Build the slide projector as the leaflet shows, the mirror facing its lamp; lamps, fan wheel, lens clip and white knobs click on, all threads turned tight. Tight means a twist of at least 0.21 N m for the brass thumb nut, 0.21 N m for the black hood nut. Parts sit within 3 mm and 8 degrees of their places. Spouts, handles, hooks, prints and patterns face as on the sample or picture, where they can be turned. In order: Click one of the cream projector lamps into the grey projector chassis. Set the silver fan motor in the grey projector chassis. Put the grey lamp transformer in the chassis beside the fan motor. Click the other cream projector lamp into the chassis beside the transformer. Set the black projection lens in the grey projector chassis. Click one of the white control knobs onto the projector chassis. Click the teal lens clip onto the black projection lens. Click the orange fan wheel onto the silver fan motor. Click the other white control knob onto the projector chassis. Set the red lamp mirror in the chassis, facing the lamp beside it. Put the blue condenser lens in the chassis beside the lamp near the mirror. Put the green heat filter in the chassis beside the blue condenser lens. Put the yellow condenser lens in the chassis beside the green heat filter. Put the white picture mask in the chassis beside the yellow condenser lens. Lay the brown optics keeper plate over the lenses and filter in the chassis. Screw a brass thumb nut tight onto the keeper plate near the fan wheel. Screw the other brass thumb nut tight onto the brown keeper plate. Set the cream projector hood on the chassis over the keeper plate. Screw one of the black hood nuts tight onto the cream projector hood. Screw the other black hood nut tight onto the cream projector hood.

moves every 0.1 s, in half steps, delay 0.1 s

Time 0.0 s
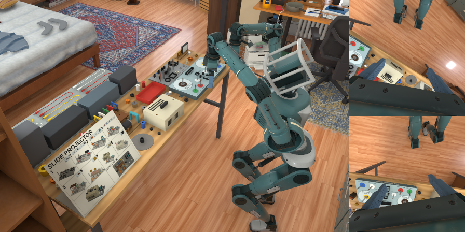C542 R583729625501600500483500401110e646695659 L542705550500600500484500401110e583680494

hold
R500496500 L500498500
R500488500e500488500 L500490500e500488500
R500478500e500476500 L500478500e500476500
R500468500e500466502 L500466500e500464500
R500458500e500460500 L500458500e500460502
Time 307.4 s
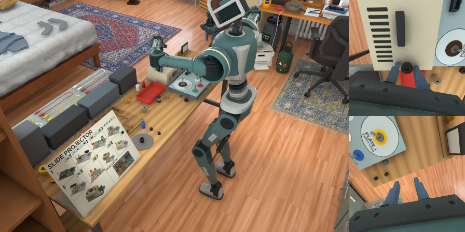C542 R563763763500600500425500566038e634701738 L470771675501600500583499444036e474705602

L500500500500458500500
L498500500500482500500
L498500500500494500500
hold
hold
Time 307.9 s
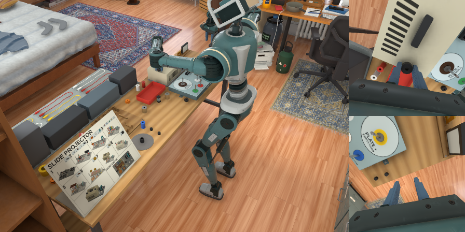C542 R563763763500600500425500566038e634701738 L470771675501600500595499470028e474705601

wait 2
L498500500500544500500e500492500
L498500500500586500500
L498500500500604502500
L498500500500608500500
L500500500500608500500e500496500
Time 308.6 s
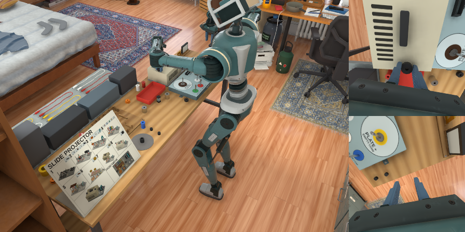C542 R563763763500600500425500566038e634701738 L470771675500600500562500422028e474705602

L500500500500606500500
L500500500500606500500
L500500500502606500500e499498498
L500500500502608500500
L500500500500608500500
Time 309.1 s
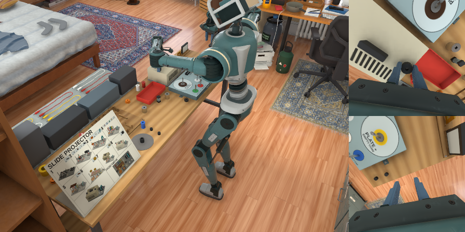C542 R563763763500600500425500566038e634702738 L470771676500600500470500405028e474704601

L500500500500606500500e500500498
L500500500500606500500
L498500500500606500500
L498500500500608500500e500498500
L498500500500606500500
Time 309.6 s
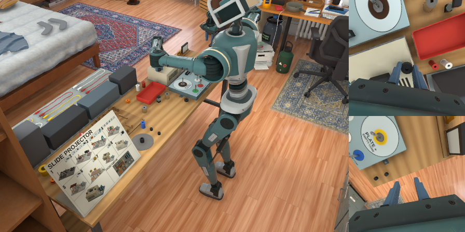C542 R564763763500600500425500566038e634701738 L470771676500600500404500472028e474705602

L498500500500606500500
L498500500500606500500e500496500
L498500500500604500500
L498500500500606500500
L498500500500608500500e500498500
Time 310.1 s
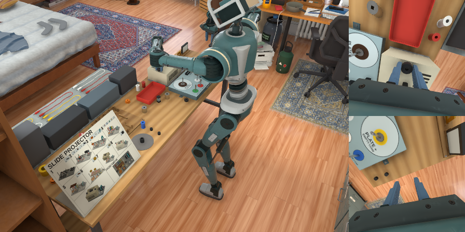C542 R563763763500600500425500566038e634702738 L470771676500600500423500563028e474705602

L498500500500606500500
L498500500500606500500
L498500500500606498500e500498500
L498500500500606500500
L498500500502606500500
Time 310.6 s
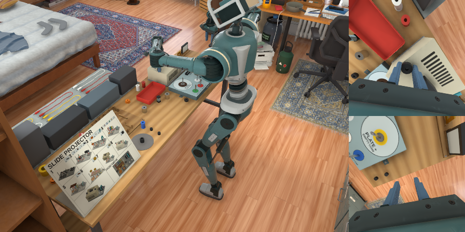C542 R563763763500600500425500566038e634702738 L470771676501600499509500600028e474704602

L498500500502606500500
L498500500500608500500e500498498
L498500500500602500500
L498500500500574500500
L498500500500534500507
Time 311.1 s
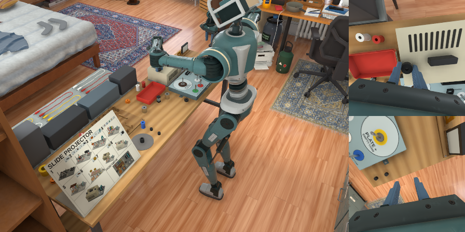C542 R563763763500600500425500566038e634701738 L470771675501600499582500557028e474705602

L498500500500474500500e500494502
L500500500500422500500
L502500500500400500500
L502500500500396500500
L500500500500394500500e500498502
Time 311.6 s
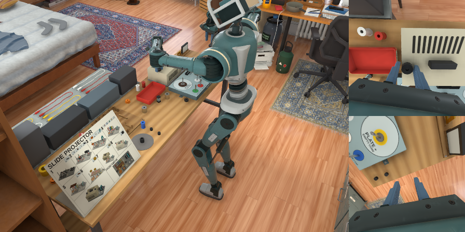C542 R563763763500600500425500566038e634702738 L470771675501600500553500585035e474705601

L500500500500394500500
L500500500500394500500
L500500500498394500500e501498504
L500500500498394500500
L500498502500394500500
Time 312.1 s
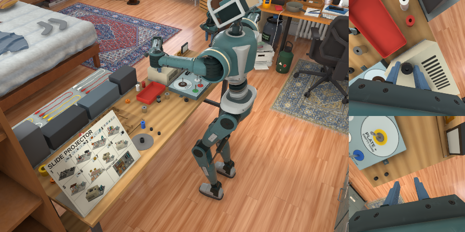C542 R563763763500600500425500566038e634702738 L470771675501600500459501591035e474704602

L500500500500394500500e500498502
L500500500498394500500
L500500500498394500500
L502500500500394500500
L500500500500394500500e500496502
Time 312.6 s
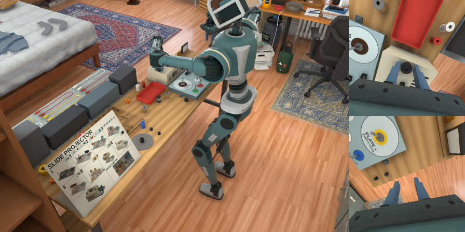C542 R563763763500600500425500566038e634702738 L470771676501600500402501518035e474705601

L500500500500394500500
L500500500500394500500
L500502498498394500500
L500500500498394500500e501498502
L500500500500394500500
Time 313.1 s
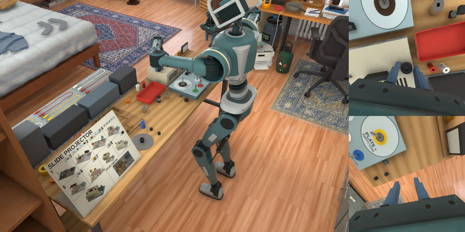C542 R563763763500600500425500566038e634701738 L470771675501600500430500429035e474705602

L500500500500394500500
L500500500500394500500e500498502
L500500500500394500500
L500500500500392500500
L500500500498394500500e501500502
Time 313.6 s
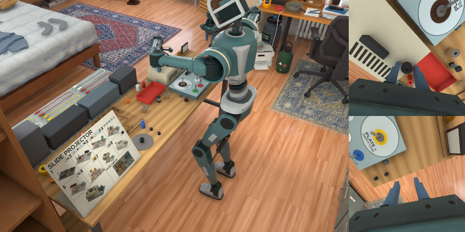C542 R563763763500600500425500566038e634702738 L470771675500600500520500402035e474705601

L500500500498394500500
L500500500500394500500
L500500500500400500490e500498502
L500500500500426500500
L500498500500458500500
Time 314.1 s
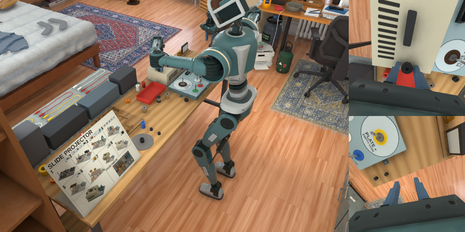C542 R563763763500600500425500566038e634701738 L470771675501600500591499458030e474705602

L498500500500482500500
hold
hold
hold
hold
L498500500500542500500
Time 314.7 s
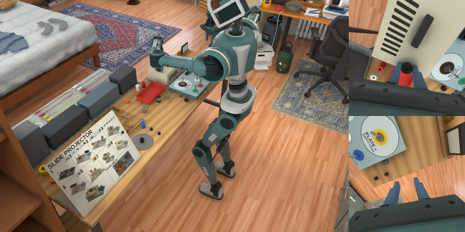C542 R563763763500600500425500566038e634701738 L470771675501600500595499470028e474705602

L498500500500586500500
L500500500500606500500e501496504
L500500500502606500500
L500500500502606500500
L500500500500606500500
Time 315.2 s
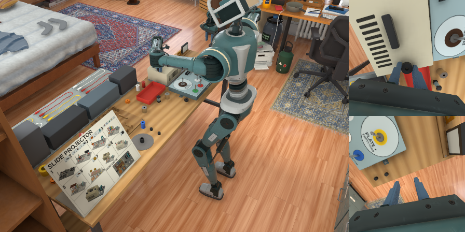C542 R563763763500600500425500566038e634701738 L470771675501600500537500407028e474705602

L500500500500606500500e500496500
L500500500500606500500
L500500500500608500500
L500500500502606500500e499498496
L500500500502606500500
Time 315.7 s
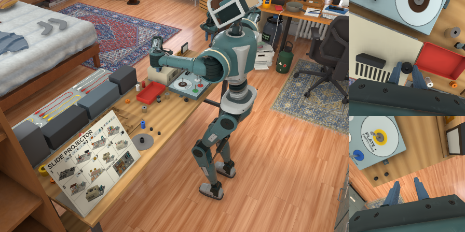C542 R563763763500600500425500566038e634702738 L470771676500600500444500417028e474705602

L500500500500606500500
L498500500500606500500e500498500
L498500500500606500500
L498500500500606500500
L498500500500604500500
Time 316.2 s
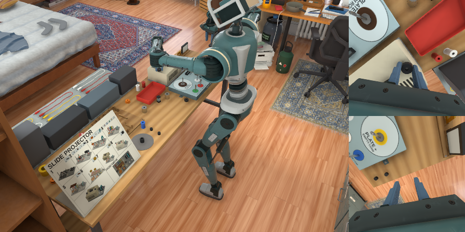C542 R564763763500600500425500566038e634701738 L470771676500600500400500491028e474705602

L498500500500604500500e500496500
L498500500500606500500
L498500500500606500500
L498500500500608500500e500498500
L498500500500606498500
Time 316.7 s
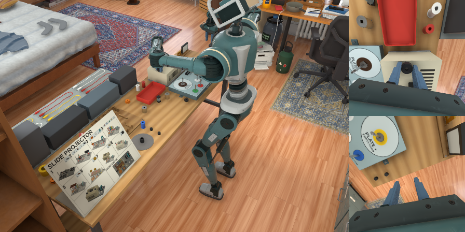C542 R563763763500600500425500566038e634701738 L470771676500600500444500583028e474705602

L498500500500606500500
L498500500500606500500e500496500
L498500500502606500500
L498500500502604500500
L498500500502606500500
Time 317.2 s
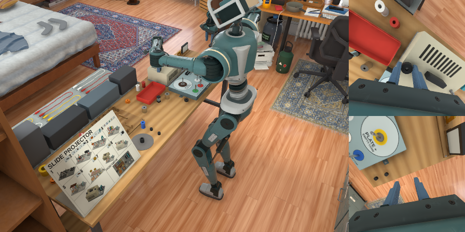C542 R563763763500600500425500566038e634702738 L470771675501600500537500593028e474705602

L498500500500608500500e500498498
L498500500500602500500
L498500500500574500500
L498500500500536500510
L498500500500476500507e500494502
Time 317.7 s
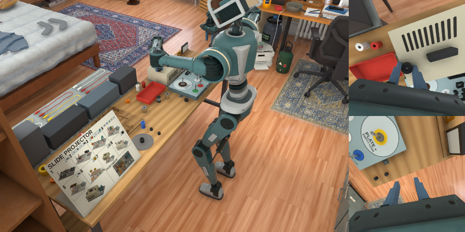C542 R564763763500600500425500566038e634701738 L470771675500600499589500545028e474705602

L498500500500422500500
L502500500500398500500
L502500500500394500500
L500500500500394500500e500498500
L500500500500394500500
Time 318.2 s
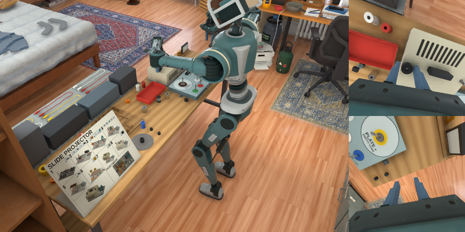C542 R563763763500600500425500566038e634702738 L470771675501600500526500597035e474705602

L500500500500394500500
L500502500500394500500e500498502
L500500500500396500500
L502498500498396500500
L500500500498394500500
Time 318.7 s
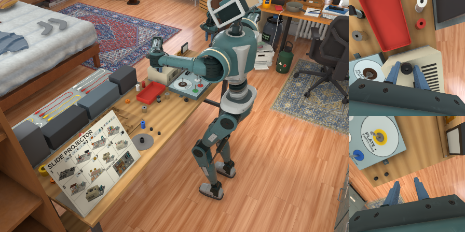C542 R563763763500600500425500566038e634702738 L470771675501600500435501576035e474705601

L500500502500394500500e500496500
L500500500500394500500
L500500500500394500500
L500500500498394500500
L500500500498394500500e501498502
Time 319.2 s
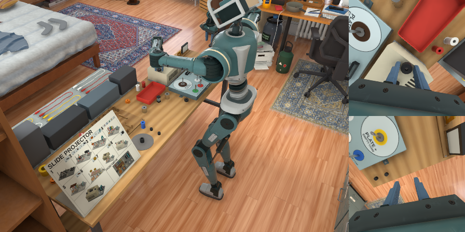C542 R563763763500600500425500566038e634702738 L470771675500600500401500488035e474705602

L500500500500394500500
L500500500500394500500
L500500500500394500500e500498502
L500500500500394500500
L500500500500394500500
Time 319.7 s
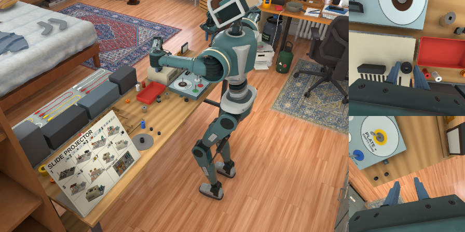C542 R563763763500600500425500566038e634702738 L470771676500600500454500411035e474705602

L500500500500392500500e500500500
L500500500498394500500
L500500500498394500500
L500500500500394500500e500500502
L500500500500394500500
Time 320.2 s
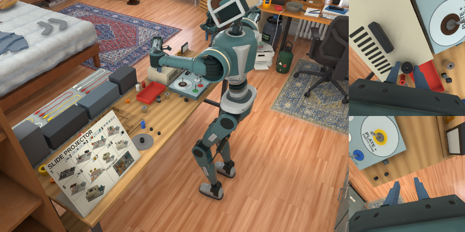C542 R563763763500600500425500566038e634701738 L470771676500600500548499412035e474705602

L500500500500394500500
L500500500500398500490e500498502
L500500498500426500500
L500500500500458500500
L500500502500482500500
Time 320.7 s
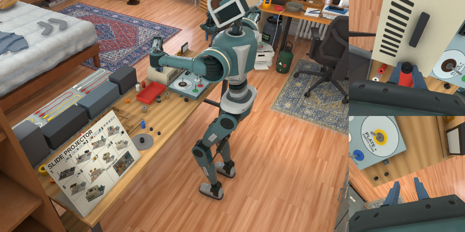C542 R563763763500600500425500566038e634701738 L470771675501600500595499468028e474705601

hold
hold
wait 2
L500500502500544500500
L500500502500588500500
L500500502500606500500e500494498
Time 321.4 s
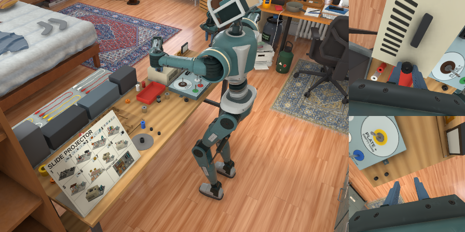C542 R563763763500600500425500566038e634701738 L470771675500600500588499452028e474705602

L500500500500608500500
L500500500500608500500
L500500500502608500500
L500500500502608500500e499496498
L500500500500606500500
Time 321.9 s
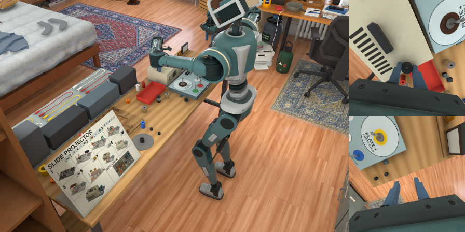C542 R563763763500600500425500566038e634702738 L470771676500600500509500400028e474705602

L500500500500606500500
L500500500500608500500
L500500498500606500500e500498502
L500500498500604500500
L500500498500606500500
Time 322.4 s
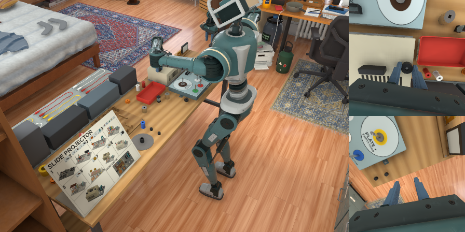C542 R563763763500600500425500566038e634701738 L470771676500600500422500437028e474705602

L500500498500608500500e500496502
L499500498500606500500
L499500498500606500500
L499500498500608500500
L499500498500608500500e500496500
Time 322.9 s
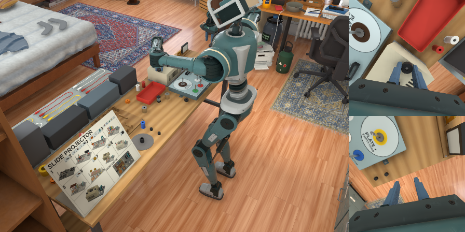C542 R563763763500600500425500566038e634702738 L470771676500600500405500530028e474705602

L499500498500604500500
L499500498500606500500
L498500500500606500500
L498498500500606500500e500494500
L496498499500606500500
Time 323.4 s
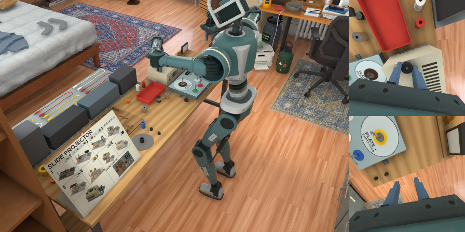C542 R563763763500600500425500566038e634701738 L470771676501600500462501593028e474705602

L496498499502602500500
R500500500 L500500500500496500500
hold
hold
hold
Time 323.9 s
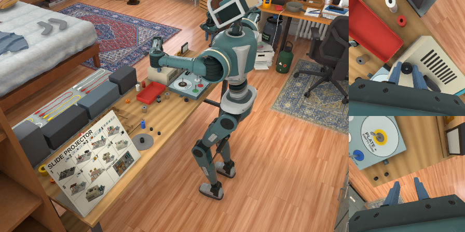C542 R563763763500600500425500566038e634702738 L470771676500600500498500600028e474705602

hold
L500500500500500500490
L500500500500500500490
L500500500500500500490
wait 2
L502500500500508500500
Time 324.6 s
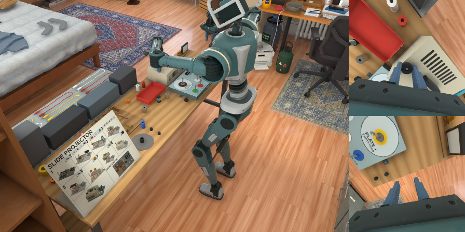C542 R563763763500600500425500566038e634702738 L470771676501600500498500600027e474705602

L502500500500520500500e500492500
L502500500500528500500
L500500500500526500500
L500500500500518500500
hold
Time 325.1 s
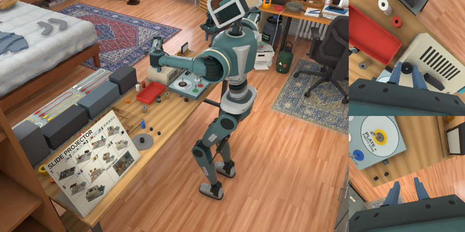C542 R563763763500600500425500566038e634702738 L470771676500600500513500599027e474705602

hold
L502500500500504500510
hold
L500500500
hold
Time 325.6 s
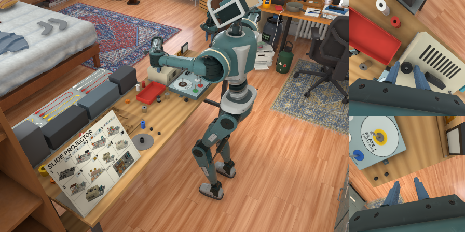C542 R563763763500600500425500566038e634702738 L470771676500600500516500599037e474705602

R496500491 L498492500
R489502469500498500500 L500466500
R479502440500494500508 L501448486
R469504415500492500500 L500454447
R462504399500490500500 L500470410
